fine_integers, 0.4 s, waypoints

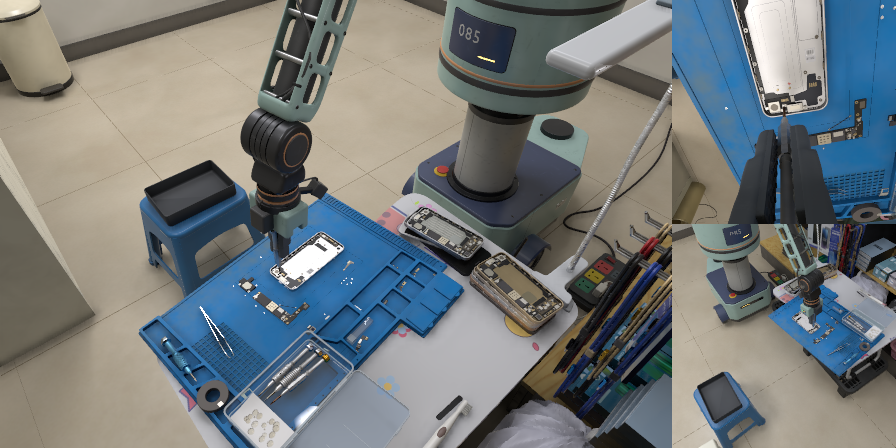R 699 55 479, 10 1 -99, -15 99 0, 10. Camera 945 521 1083, -44 -55 -71, -77 63 -1
69929,5549,47876,-2318,30276,68,972

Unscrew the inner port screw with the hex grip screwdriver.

69984,5179,47629,-12167,27966,584,0
